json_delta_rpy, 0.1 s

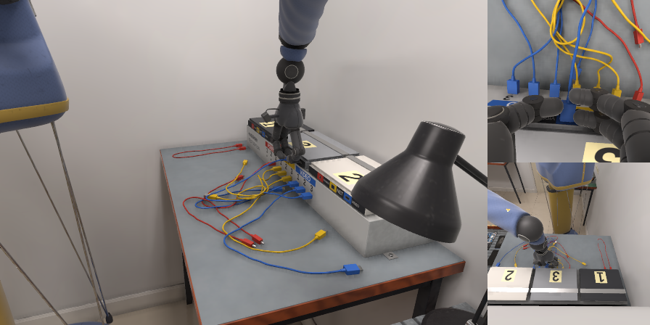R 645 -476 108, 3 1 -100, 44 90 2, 9, tips 0 -19 158, 15 9 160, -15 17 160. Camera -112 -1038 464, 66 66 -36, 70 -71 -1

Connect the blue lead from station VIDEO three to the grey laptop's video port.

{"arm": {"position": {"x": -9.6, "y": -3.0, "z": 6.1}, "rotation": {"roll": -0.3, "pitch": 0.0, "yaw": -2.2}, "grip": 0.19, "thumb": {"thumb_x": 0.0, "thumb_y": -3.5, "thumb_z": 1.1}, "index": {"index_x": 0.0, "index_y": 4.8, "index_z": 0.7}, "middle": {"middle_x": 0.0, "middle_y": 3.3, "middle_z": 0.5}}}
